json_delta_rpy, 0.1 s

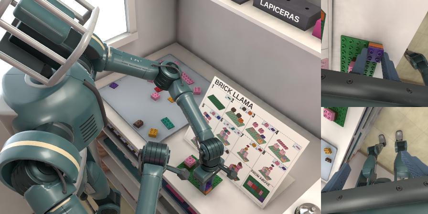R 298 -77 214, -7 26 -96, -5 -96 -26, 110. L 482 20 42, 0 1 -100, -71 -70 -1, 30. Base. Camera 347 -661 1120, -3 70 -71, 100 3 -1

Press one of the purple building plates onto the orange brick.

{"left": {"position": {"x": -1.0, "y": 0.0, "z": -4.0}, "grip": 0.00}}
